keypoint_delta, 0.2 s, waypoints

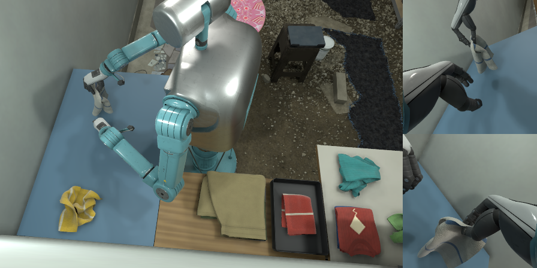R -484 1026 666, -29 95 -9, -91 -30 -28, 4, tips 13 31 124, 21 48 125, 6 51 127. L -415 1071 485, -16 98 14, 71 21 -67, 46, tips 15 -16 124, 21 -78 125, 4 -78 125. Base. Camera 1213, 2 92 40, 100 -2 0

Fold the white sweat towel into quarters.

R512522504479494493488494496t506532487i497479489m499487492 L500500500497499503503501497t500500500i500500500m500499500 B500500500
